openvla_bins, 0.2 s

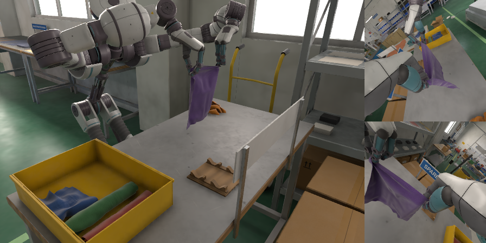R 42 -213 1103, -1 91 42, 92 18 -36, 0, tips 18 54 153, 31 64 155, 4 64 156. L 187 -289 1271, -1 91 42, 40 -38 83, 0, tips 19 -50 153, 29 -65 156, 6 -57 152. Base. Camera 1465, 1 -91 -42

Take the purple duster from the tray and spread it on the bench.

128 128 128 128 128 128 0 128 128 128 128 128 128 128 128 128 128 128 128 128 128 128 0 128 128 128 128 128 128 128 128 128 128 128 128
